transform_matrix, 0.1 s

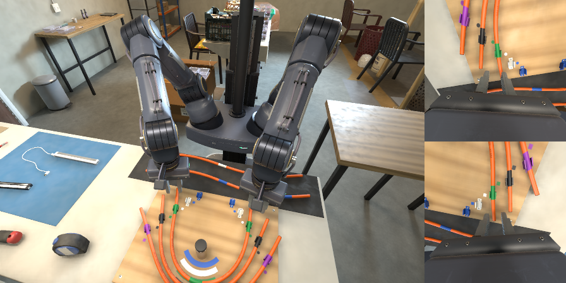R 510 -133 62, 0 0 -100, 30 -95 0, 26. L 513 128 63, 0 0 -100, -28 -96 0, 26. Base. Camera 833 71 599, -71 -17 -68, -22 97 -1
right matrix: 0.954 0.301 0.003 0.510 0.301 -0.954 -0.003 -0.133 0.002 0.004 -1.000 0.062; gripper: 0.026
left matrix: 0.961 -0.276 0.003 0.513 -0.276 -0.961 -0.003 0.128 0.004 0.002 -1.000 0.063; gripper: 0.026
base: 0.000 0.000 0.000

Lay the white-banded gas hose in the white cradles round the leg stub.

right matrix: 0.836 0.548 0.002 0.478 0.548 -0.836 -0.003 -0.157 0.000 0.004 -1.000 0.070; gripper: 0.016
left matrix: 0.895 -0.446 0.002 0.480 -0.446 -0.895 -0.003 0.149 0.003 0.002 -1.000 0.071; gripper: 0.016
